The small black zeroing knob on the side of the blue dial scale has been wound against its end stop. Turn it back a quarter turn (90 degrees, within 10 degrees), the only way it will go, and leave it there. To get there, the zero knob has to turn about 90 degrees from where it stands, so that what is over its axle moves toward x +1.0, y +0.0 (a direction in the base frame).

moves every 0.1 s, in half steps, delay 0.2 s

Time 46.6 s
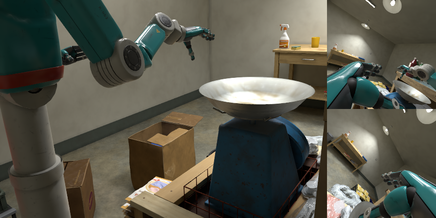C518 R525526468553577535562437547063t510492581i514569582m503570583r492570580l481569568e476523398 L439525472583503444446532422064t510508581i514431582m503430583r492430580l481431568e360510454

R482496499487524472500e494496521
R480498498487524474500e498494520
R482498497487524474500e500494523
R483498495489524473500e502492524
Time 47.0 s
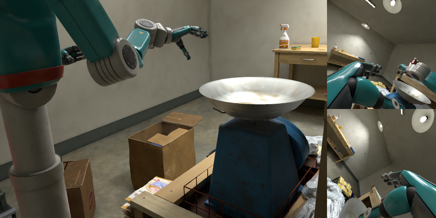C518 R521525468572567516557429542063t510492581i514569582m503570583r492570580l481569568e474523402 L439525472583503444446532422064t510508581i514431582m503430583r492430580l481431568e360510454

R484498493490524472500e497492525
R484500493490524472500e493494526
R484500490489524473500
R484500490489524473500
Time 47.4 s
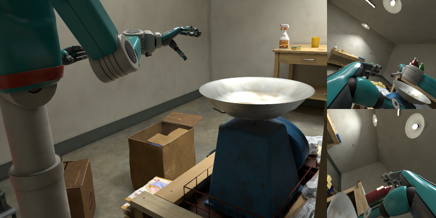C518 R518524467585552498549422539063t510492581i514569582m503570583r492570580l481569568e474522407 L439525472583503444446533422064t510508581i514431582m503430583r492430580l481431568e360510454

R486500488490524472500
R484502487491522473500
R486502486491520476500
R488500489494518479500
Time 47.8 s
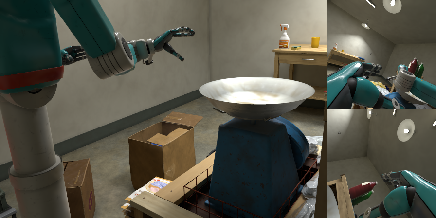C518 R515524465592534479539416538063t510492581i514569582m503570583r492570580l481569568e471520412 L439525472583503444446532422064t510508581i514431582m503430583r492430580l481431568e359510454

R491500489495514484500
R494500492497508490500
hold
R499498496500500500500
